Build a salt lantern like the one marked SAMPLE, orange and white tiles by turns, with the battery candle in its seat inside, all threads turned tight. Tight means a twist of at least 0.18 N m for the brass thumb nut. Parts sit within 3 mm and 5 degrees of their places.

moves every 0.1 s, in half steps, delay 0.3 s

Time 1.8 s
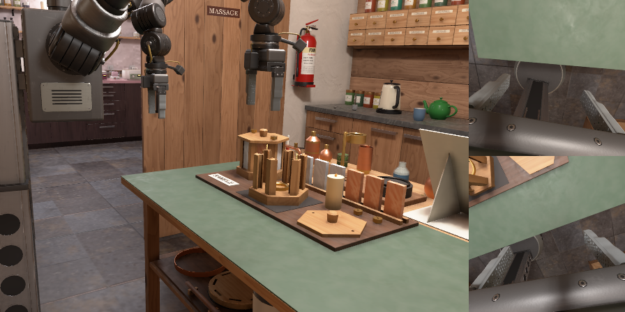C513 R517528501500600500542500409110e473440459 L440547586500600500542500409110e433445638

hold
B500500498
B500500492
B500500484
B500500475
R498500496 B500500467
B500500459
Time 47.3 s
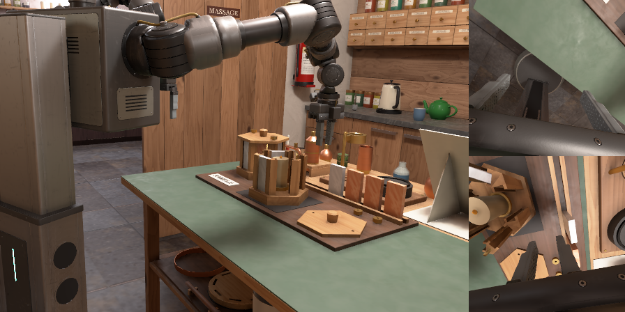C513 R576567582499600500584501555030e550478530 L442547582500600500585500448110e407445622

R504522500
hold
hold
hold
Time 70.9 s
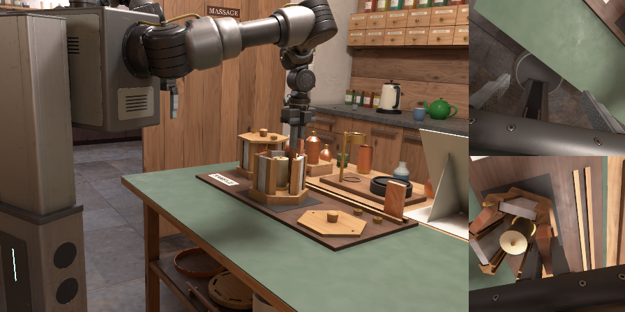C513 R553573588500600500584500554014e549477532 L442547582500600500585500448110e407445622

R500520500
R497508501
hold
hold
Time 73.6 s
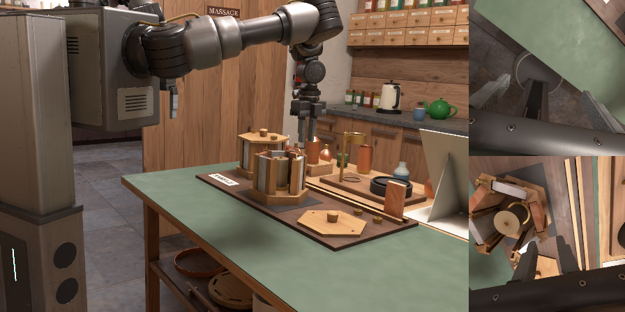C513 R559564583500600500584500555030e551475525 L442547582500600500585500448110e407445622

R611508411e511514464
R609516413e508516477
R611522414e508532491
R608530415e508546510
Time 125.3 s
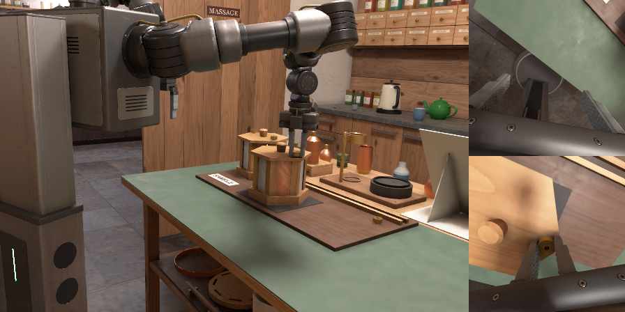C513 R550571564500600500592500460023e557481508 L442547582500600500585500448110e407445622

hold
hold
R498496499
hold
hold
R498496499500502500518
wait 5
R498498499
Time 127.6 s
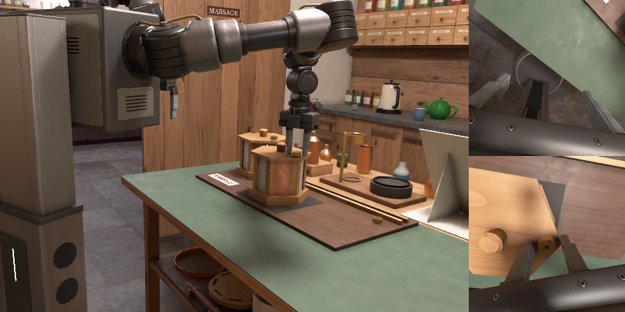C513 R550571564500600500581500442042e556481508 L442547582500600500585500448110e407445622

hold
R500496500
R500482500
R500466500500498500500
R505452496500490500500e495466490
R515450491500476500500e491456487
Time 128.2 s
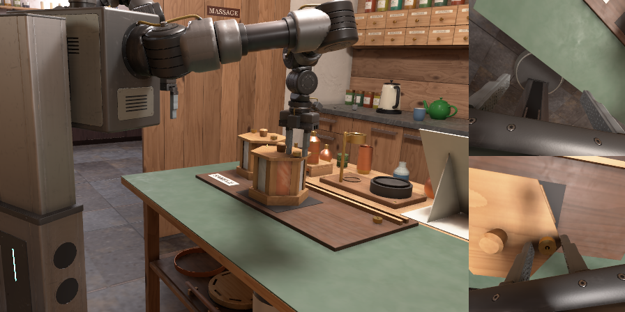C513 R550571564500600500581500442042e556481508 L442547582500600500585500448110e407445622

R533466478500450500500e494466475
R552486467500426500500
R567508457500406500500
R573520456500398500500
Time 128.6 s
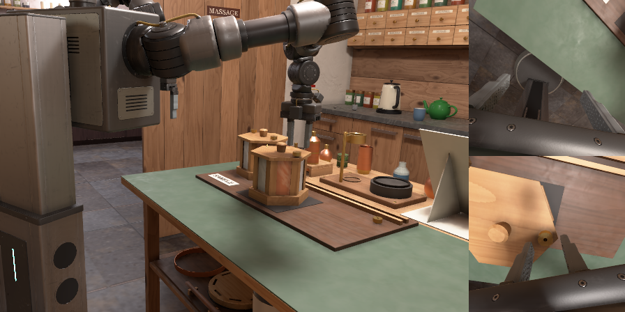C513 R551563564500600500585500448042e556475506 L442547582500600500585500448110e407445622

R574532454498392499500
R571536455499392497500
R571542455501392498500
R572546453501392498500e506530480
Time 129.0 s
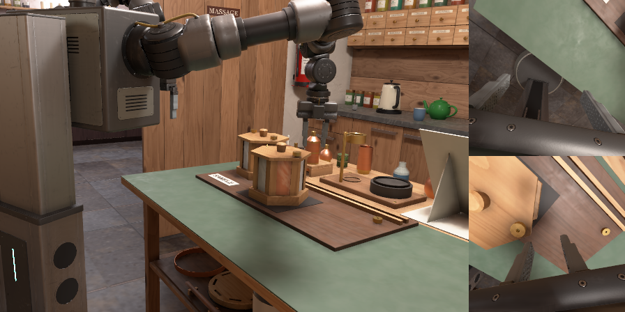C513 R562563557499600500600501502042e556475499 L442547582500600500585500448110e407445622

R572550453500392500500e507540485
R571552455499394497500e507548488
R570556457501396498500e506548490
R570560457501396498500e506548499
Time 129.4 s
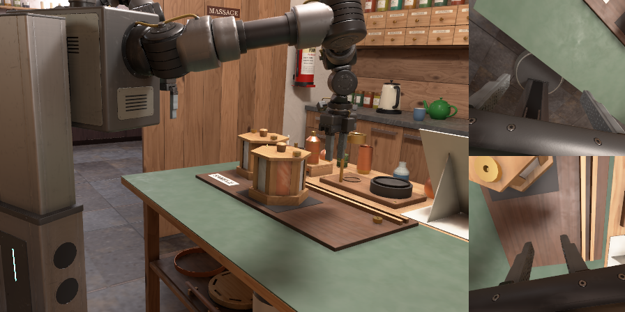C513 R577571548499600500573500568042e557480494 L442547582500600500585500448110e407445622

R570564457501394498500e505546508
R567568457499398497500e506552513
R559572464501412498500e503554521
R547572471501428498500e501554524
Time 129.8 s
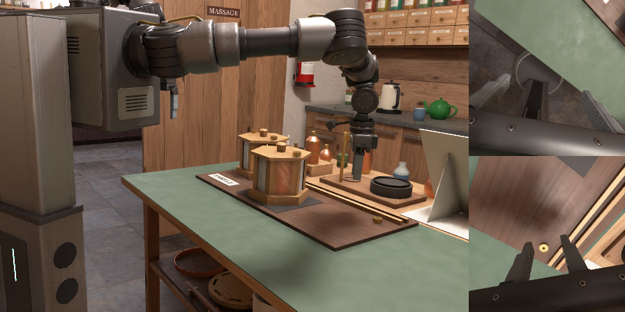C513 R591582539499600500512500599042e558489493 L442547582500600500585500448110e407445622

R530558483501454498500e499544521
R513542491499478497500e499532513
R503524499e500522504
Re502508501
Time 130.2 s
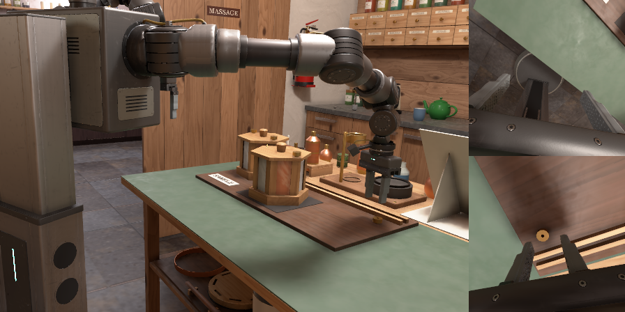C513 R601594532499600500458500591042e559499497 L442547582500600500585500448110e407445622

R499500502500500500500
hold
hold
R498512499
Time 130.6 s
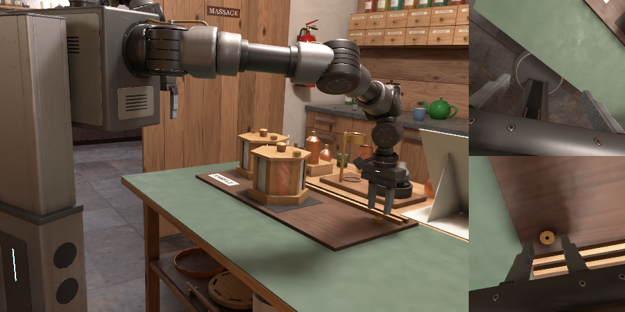C513 R604601531500600500445500583042e559504499 L442548582500600500585500447110e407445622

R497522501
R499532502
R501532503
R500528500
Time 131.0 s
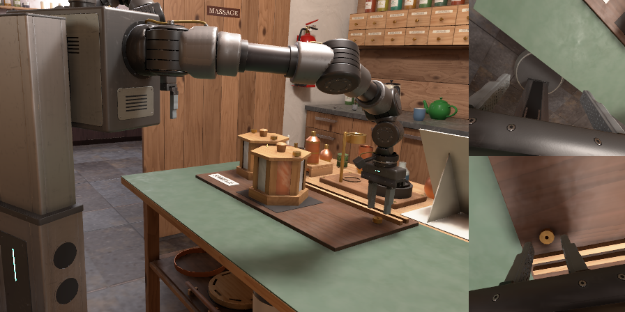C513 R604601531500600500445500583042e559504499 L442547582500600500585500448110e407445622

R498518499500500500460
R498510499500500500460
R500506500500500500460
R500504500500500500460
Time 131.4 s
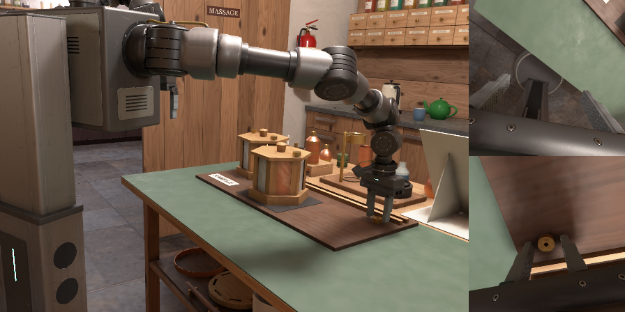C513 R604608531500600500445500583042e558508502 L442547582500600500585500448110e407445622

hold
hold
hold
hold
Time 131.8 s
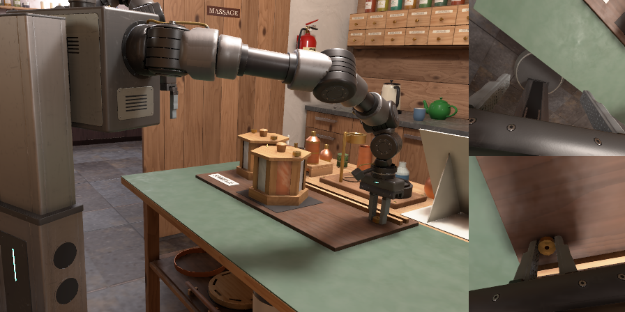C513 R604609531500600500445500583025e558509502 L442547582500600500585500448110e407445622

R500486500
R499466502500498500500
R488438511500488500500
R474420522500472500500
R453410541500450500500
R434412555500432500500
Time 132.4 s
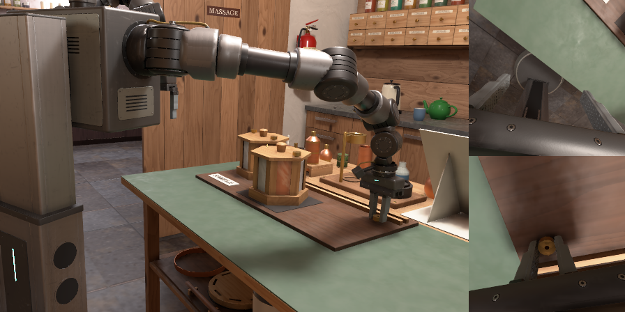C513 R604607531500600500444500583025e558507501 L442547582500600500585500448110e407445622

R421418568500418500500
R419426572499412502500
R418432574499410502500e496448526
R415438574499410502500
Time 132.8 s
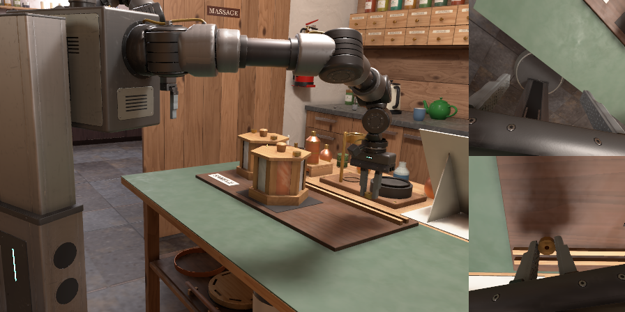C513 R596591538501600500423500564025e559496496 L442547582500600500585500448110e407445622

R415442574499410502500
R414444576499408502500
R414448576501408503500
R414450576501408503500
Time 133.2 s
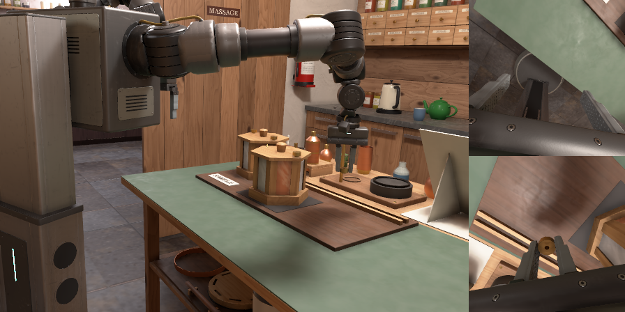C513 R580577552501600500400501509025e558486499 L442547582500600500585500448110e407445622

R412454575500408500500
R413456578500408500500
R411460576500408500500e472456574
R413462578499406502500
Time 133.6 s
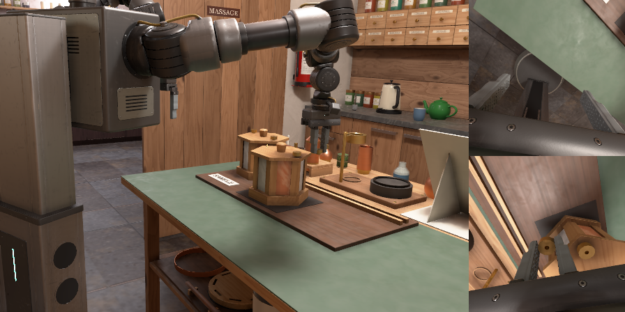C513 R564567566500600500414500449025e556479509 L442547582500600500585500448110e407445622

R411468576500406500500
R415476574500410500500
R425488566502420501500
R441502552501434503500
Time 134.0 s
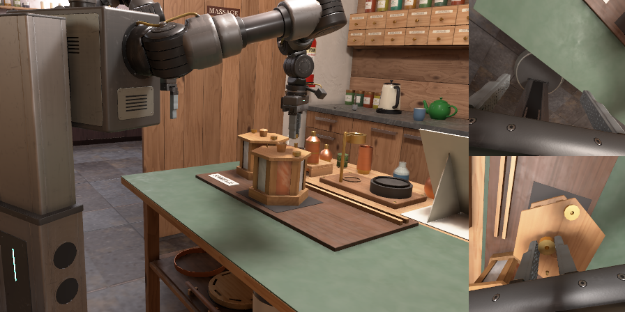C513 R547559581500600500461500408025e551471523 L442547582500600500585500448110e407445622

R462516533499460502500
R483524515500482500500
R495520504
hold
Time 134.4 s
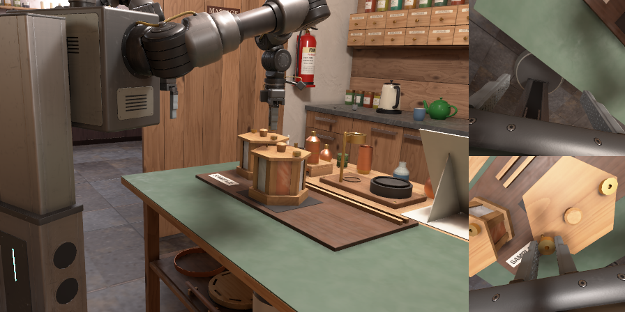C513 R532556594500600500515500401025e544467537 L442547582500600500585500448110e407445622

R501500498500500500500
hold
hold
R500516500
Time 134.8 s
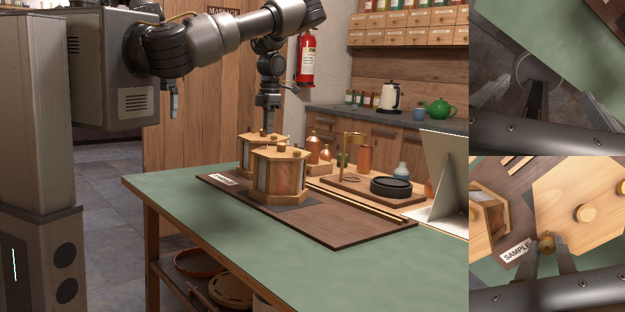C513 R530560596500600500523500403025e543469540 L442547582500600500585500447110e407445622

R500532500
R498538499
R498530499
R498522499
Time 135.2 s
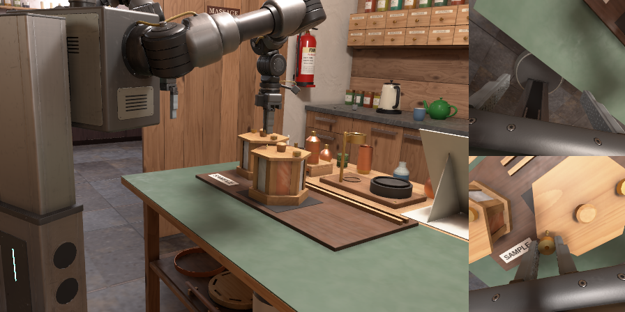C513 R530560596500600500523500403025e543469540 L442547582500600500585500448110e407445622

R498516499
R500514500
R500514500
R500510500
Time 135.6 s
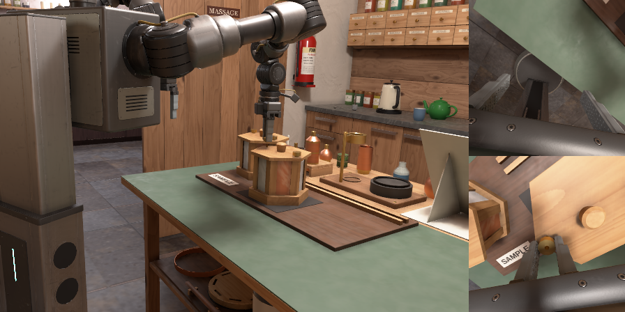C513 R529567595500600500523500403025e543473541 L442547582500600500585500448110e407445622

hold
hold
R500500500500548500500e501502498
R500500500500598500500
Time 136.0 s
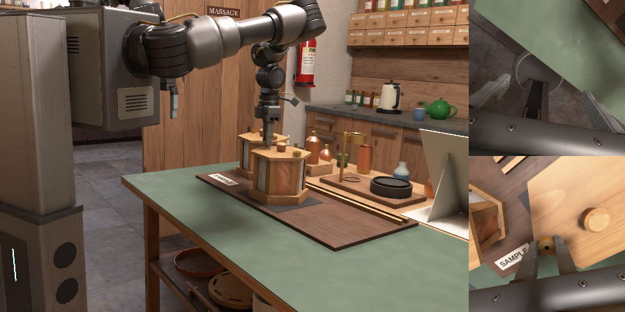C513 R530569595500600500523500403025e544475542 L442547582500600500585500448110e407445622

R500500500500630500500
R500500500500632500500
R500500500500632500500e507518497
R500500500500632500500e500500500
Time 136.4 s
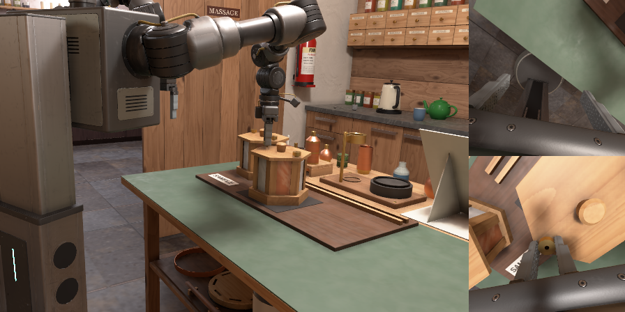C513 R530570595500600500493500400025e544476541 L442547582500600500585500447110e407445622

R500500500500632500500
R500500500500632500500e500498500
R500500500500632500500e500498500
R498500499500632500500
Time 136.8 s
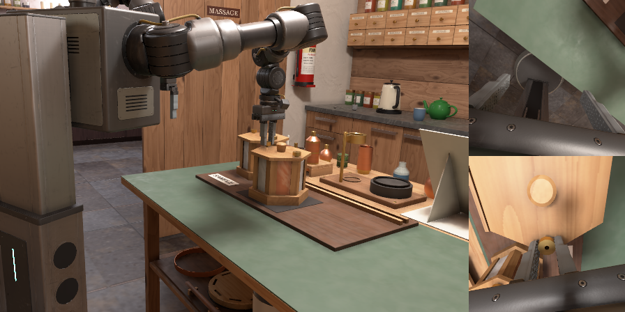C513 R530570595500600500418500443025e545479541 L442547582500600500585500448110e407445622

R498500499500632500500e499500502
R500500500500634500500e497494501
R499500502500634500500
R499500502500634500500e498500503
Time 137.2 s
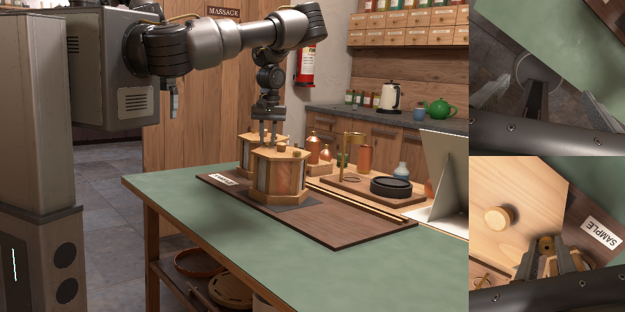C513 R530570595500600500404500527025e545479541 L442547582500600500585500448110e407445622

R499500502500632500500
R500500500500632500500e499498502
R500500500500632500500e499500502
R500500500500634500500e500500500
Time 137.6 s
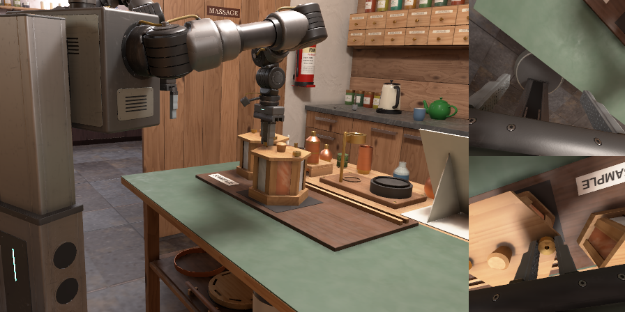C513 R529570595500600500460500592025e545479541 L442547582500600500585500448110e407445622

R500500500500632500500e499498502
R500500500500632500500e499500502
R500500500500632500500e500502500
R499500502500632500500e500500500
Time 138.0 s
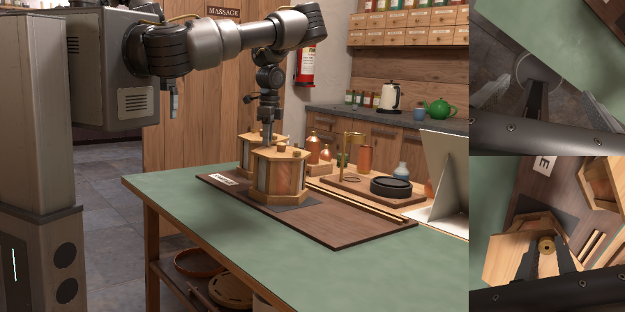C513 R529570595500600500547500588025e545479541 L442547582500600500585500448110e407445622

R500500500500632500500e500498500
R500500500500624500500
R500500500500582500500
hold
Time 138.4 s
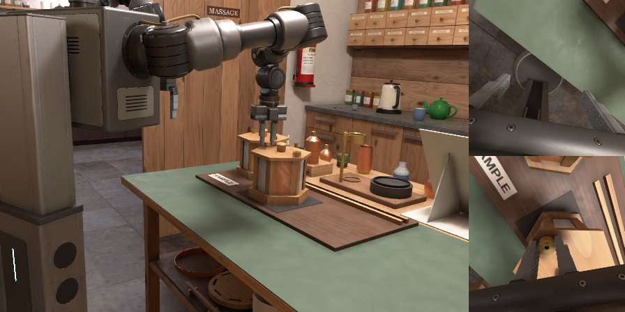C513 R530570595500600500598500519025e545479541 L442547582500600500585500448110e407445622

R500500500500508500500
hold
hold
hold
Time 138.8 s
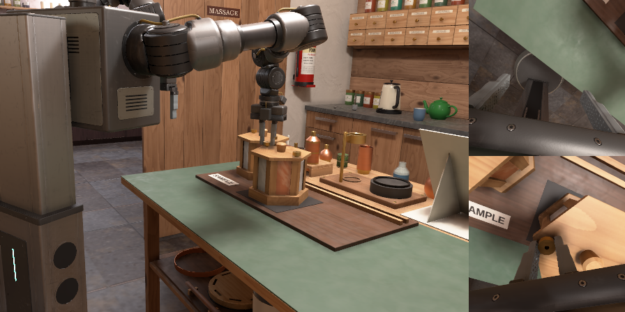C513 R530570595500600500592500462025e545480541 L442547582500600500585500448110e407445622

R500500500500500500510
R500500500500500500508
hold
hold
R498500499500474500500
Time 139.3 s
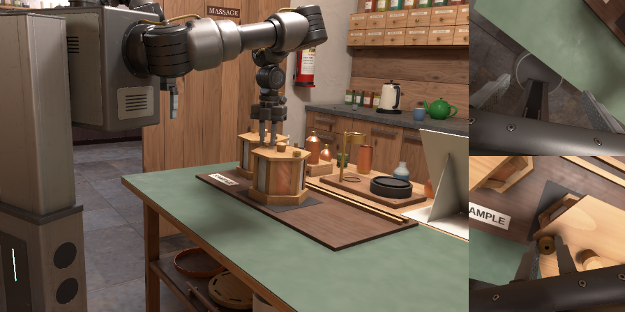C513 R530570595500600500592500461029e545480541 L442547582500600500585500448110e407445622

R498500499500426500500e497488501
R498500499500386500500
R499500502500370500500e491474504
R499500502500368500500
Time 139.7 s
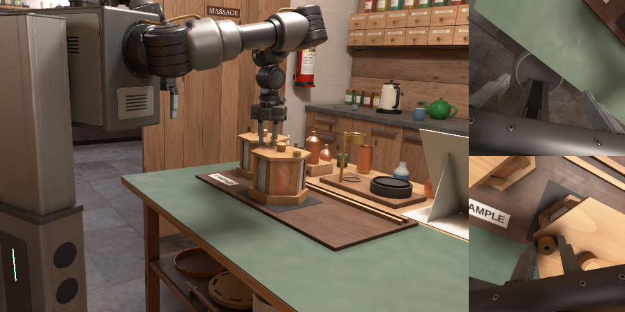C513 R530570595500600500596500471033e545480541 L442547582500600500585500448110e407445622

R500498500500368500500
R498498499500368500500e493480503
R500500500500370500500
R500500500500368500500e497492501
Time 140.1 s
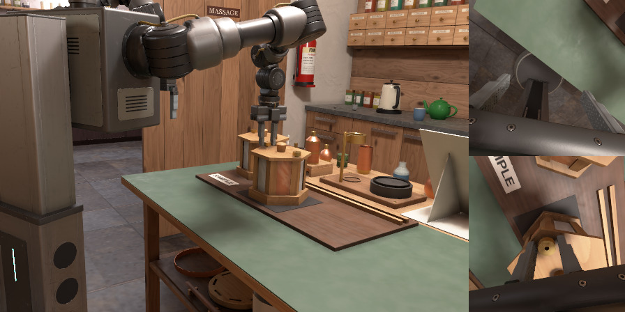C513 R529570596500600500584500554033e544476541 L442547582500600500585500447110e407445622

R500500500500368500500
R500500500500368500500e502502497
R500498500500370500500
R500500500500370500500
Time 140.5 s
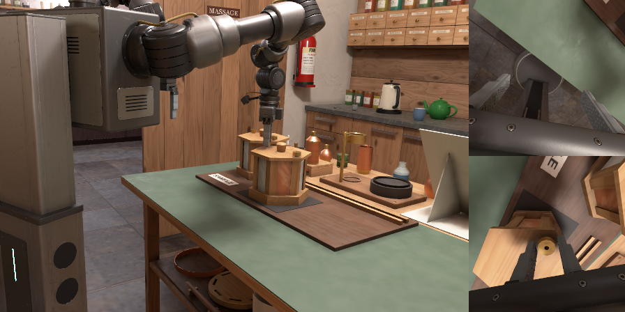C513 R529570595500600500511500599033e543473542 L442547582500600500585500448110e407445622

R498500499500368500500e501500498
R500500500500368500500
R500500500500366500500e505506496
R500498500502368501500
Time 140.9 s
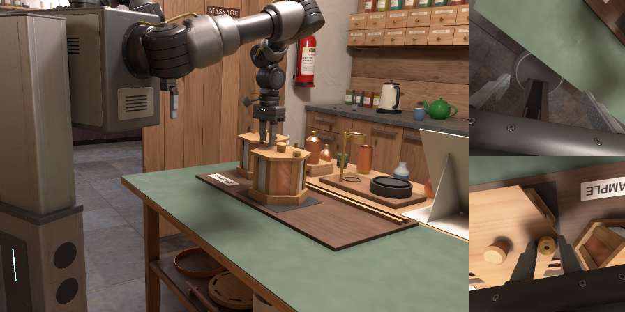C513 R529570595500600500430500571033e542472542 L442547582500600500585500448110e407445622

R498500499502368501500e502500497
R500500500500368500500e501500498
R500500500500368500500
R500498500500368500500e503506499
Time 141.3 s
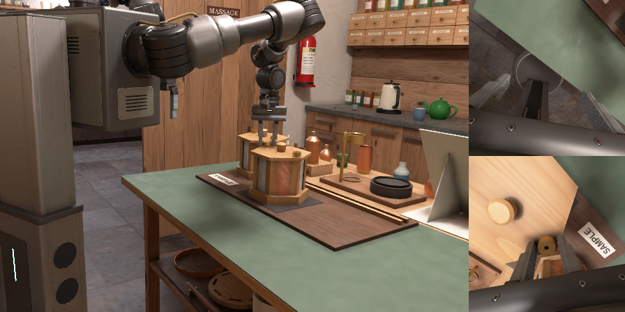C513 R530570595500600500400500490033e543473542 L442547582500600500585500448110e407445622

R500500500500368500500
R500500500500368500500
R500500500500368500500
R497498501500394500484
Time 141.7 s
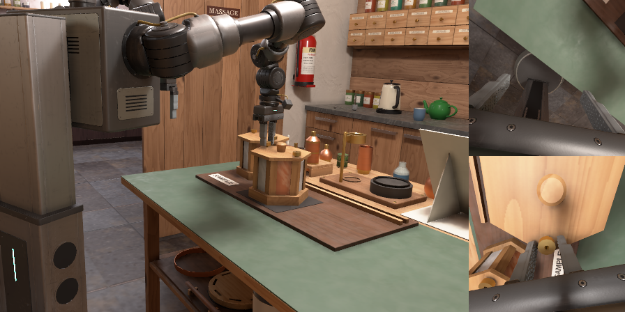C513 R529570595500600500445500417033e543472542 L442547582500600500585500448110e407445622

R500498500500440500500
hold
hold
hold
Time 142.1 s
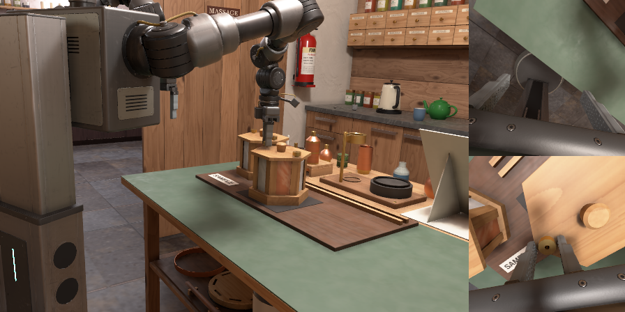C513 R529570595500600500520500402033e542470543 L442547582500600500585500448110e407445622

hold
R500500500500526500500
R500500500500574500490
R500500500500614500500
R500500500500630500500
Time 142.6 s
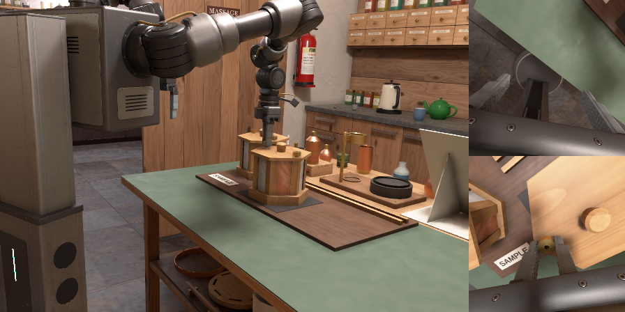C513 R529570595500600500523500403025e541470543 L442547582500600500585500448110e407445622

R500500500500632500500e508518495
R500500500500632500500
R500500500500632500500
R500500500500632500500
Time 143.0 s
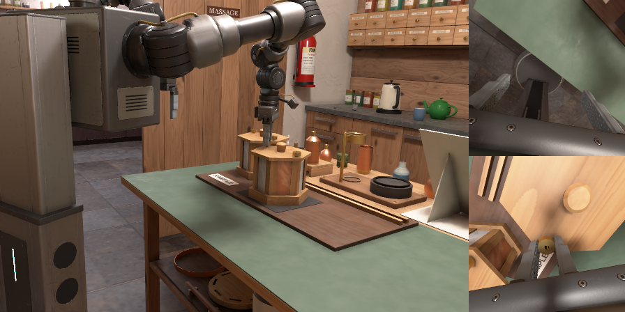C513 R529570595500600500461500408024e543474542 L442547582500600500585500448110e407445622

R500500500500632500500
R498500499500632500500e503510499
R498500499500632500500e499498502
R498500499500634500500
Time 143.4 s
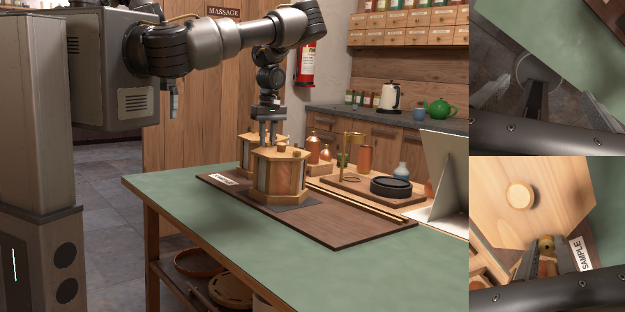C513 R529570596500600500404500472024e545478541 L442547582500600500585500448110e407445622

R498500499499632502500e499500502
R498500499499632502500e498498503
R498500499500632500500
R498500499500634500500e497494501
